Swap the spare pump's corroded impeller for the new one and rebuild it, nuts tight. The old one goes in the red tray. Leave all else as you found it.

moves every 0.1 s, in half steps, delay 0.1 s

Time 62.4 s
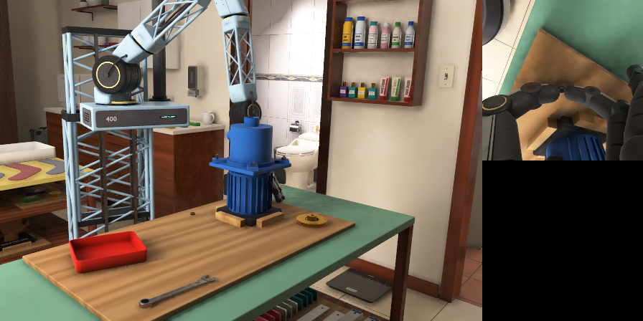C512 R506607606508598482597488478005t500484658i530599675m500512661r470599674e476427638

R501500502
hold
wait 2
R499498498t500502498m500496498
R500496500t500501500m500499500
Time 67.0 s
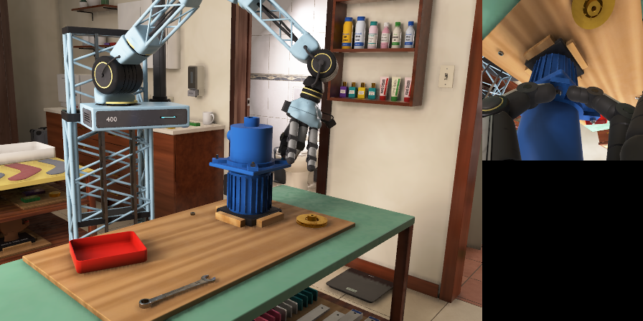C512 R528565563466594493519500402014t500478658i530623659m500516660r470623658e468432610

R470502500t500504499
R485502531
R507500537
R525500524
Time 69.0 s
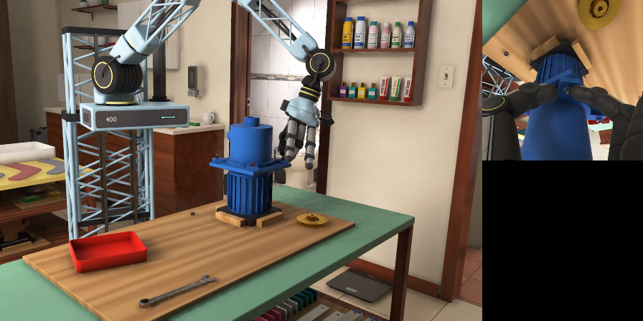C512 R530564568466594493519499402017t500481658i530623659m500522662r470623658e468430613

R491500464
R472500476m500499499
R461498481m500501500
R461500481
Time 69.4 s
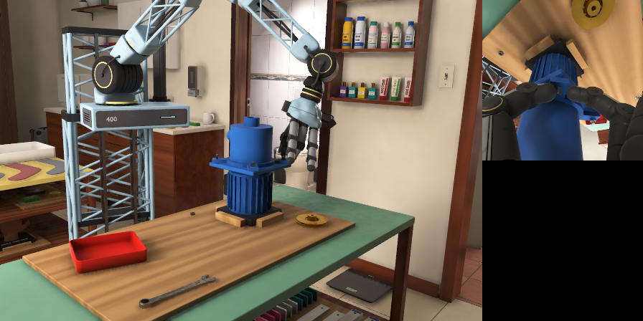C512 R528564563466594493519500402014t500478658i530623659m500516660r470623658e468432610

R468502501t500504499
R484502529t500505499
R507498537t500502499
R525500524
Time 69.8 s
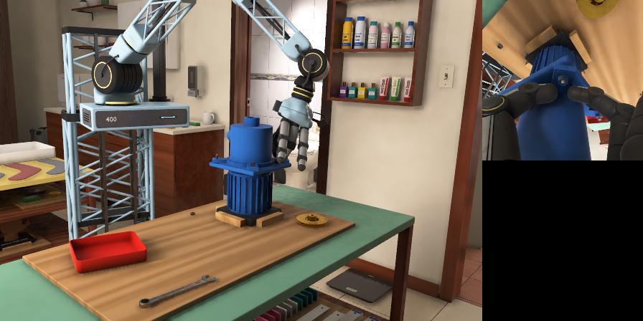C512 R523564565466594493519500402012t500481658i530623659m500517660r470623658e465428610

R534500512t500499500
R535502514
R529502496m500496499
R515502474m500494498
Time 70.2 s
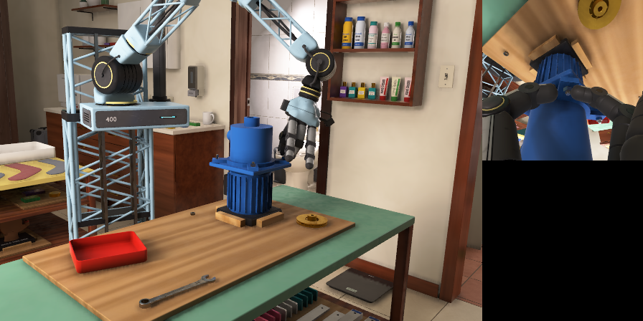C512 R530564567466594493519499402017t500481658i530623659m500522662r470623658e467430612

R491500464
R473500477m500499499
R463498480
R462500483t500503499m500501500
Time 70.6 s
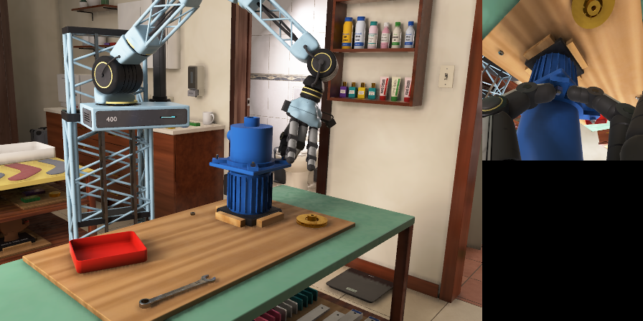C512 R528564563466594493519500402015t500478658i530623659m500516660r470623658e468432610

R468502501t500504499
R484502529t500505499
R507498537t500503500
R525500524t500501500
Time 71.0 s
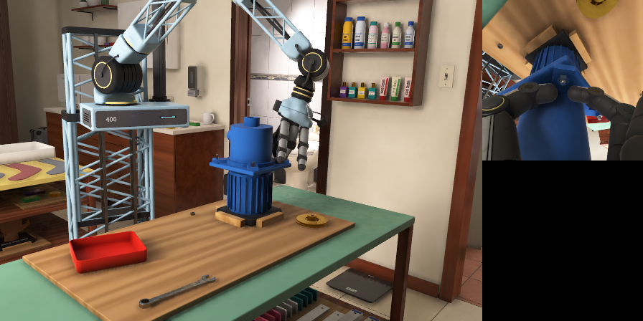C512 R523564565466594493519500402012t500481658i530623659m500517660r470623658e465428611

R534500512t500499500
R538504514
R532504496m500496499
R515502474m500494498
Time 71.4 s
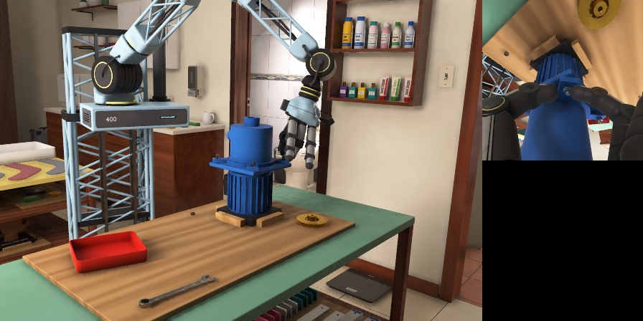C512 R530564568466594493519499402017t500481658i530623659m500522662r470623658e468430612

R490498463
R473500477m500499500
R463500480
R463498480t500503499
